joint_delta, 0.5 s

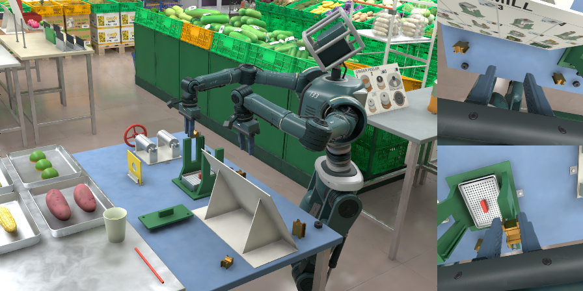R joints 97 10 -101 48 -78 87 7, 608 -93 1078, 1 0 -100, 51 -86 0, 24. L joints 108 60 -92 107 -67 102 81, 394 265 1161, -14 -9 -99, 52 -86 0, 42. Torso joints 480. Base. Camera 575 1844 1861, -5 -92 -40, -100 4 3

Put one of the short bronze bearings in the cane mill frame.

R499499500512499496518476 L500500500499500500500500 B500500500
